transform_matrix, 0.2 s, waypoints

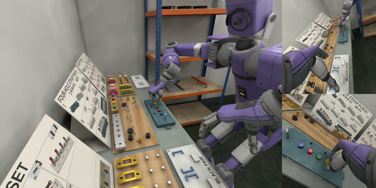R 459 -180 29, 0 0 -100, 100 2 0, 5, tips 15 33 124, 16 60 126, 7 45 63, -10 42 56. L 411 315 186, 0 -1 -100, -59 81 -1, 96, tips 15 12 123, 21 -106 124, 4 -106 125, -13 -107 122. Base. Camera 696 554 478, -18 -88 -45, -98 21 -3
right matrix: -0.022 1.000 0.001 0.459 1.000 0.022 -0.003 -0.180 -0.003 0.001 -1.000 0.029; gripper: 0.005; thumb: 0.015 0.033 0.124; index: 0.016 0.060 0.126; middle: 0.007 0.045 0.063; ring: -0.010 0.042 0.056
left matrix: -0.808 -0.590 0.003 0.411 -0.590 0.808 -0.006 0.315 0.001 -0.007 -1.000 0.186; gripper: 0.096; thumb: 0.015 0.012 0.123; index: 0.021 -0.106 0.124; middle: 0.004 -0.106 0.125; ring: -0.013 -0.107 0.122
base: 0.000 0.000 0.000

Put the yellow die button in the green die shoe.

right matrix: -0.022 1.000 0.000 0.459 1.000 0.022 -0.003 -0.180 -0.003 0.000 -1.000 0.029; gripper: 0.000; thumb: 0.016 0.035 0.123; index: 0.016 0.057 0.125; ring: -0.010 0.042 0.055
